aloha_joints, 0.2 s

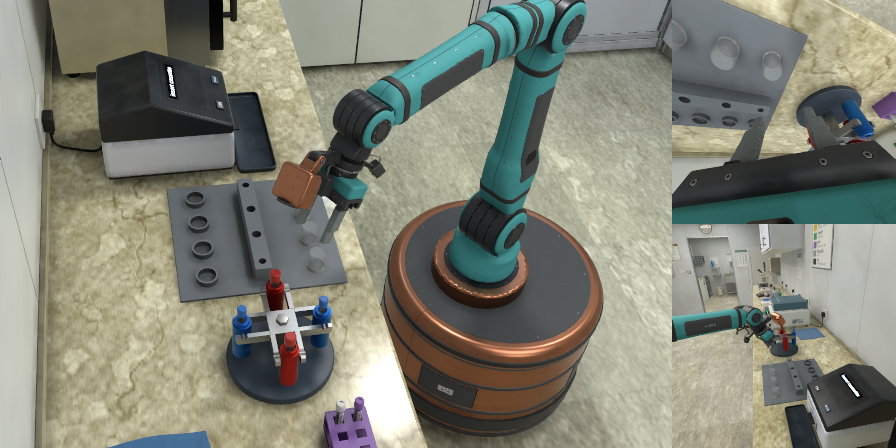R joints -26 -4 99 0 58 -1, 652 285 132, 40 20 -89, -44 90 0, 55. Camera 1034 1313 1225, -27 -66 -70, -95 31 8
[-0.447, -0.069, 1.726, 0.006, 1.018, -0.010, 0.50]

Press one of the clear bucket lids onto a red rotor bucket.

[-0.437, -0.097, 1.832, 0.004, 0.945, -0.009, 0.50]
